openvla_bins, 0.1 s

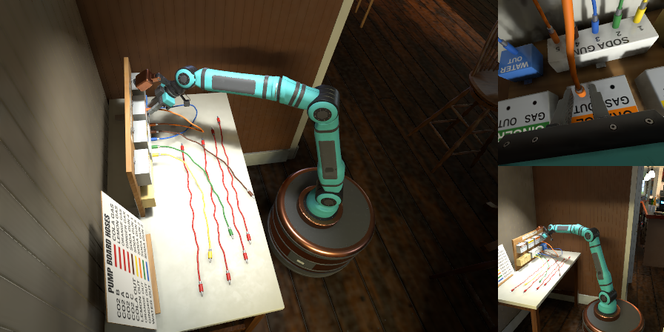R -420 -247 1369, -78 49 39, 23 80 -55, 27. Camera 1229, 12 -58 -81

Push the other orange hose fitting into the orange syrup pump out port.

130 127 127 128 128 128 64
